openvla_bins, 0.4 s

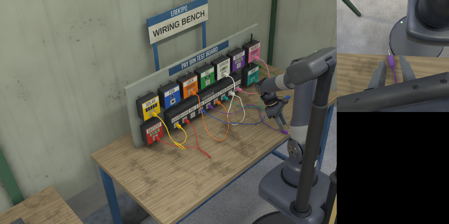R 567 63 1859, 49 83 28, -53 53 -66, 31. Base. Camera 1242, -8 -81 -58

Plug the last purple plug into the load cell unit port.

133 136 133 128 128 128 71 128 128 128
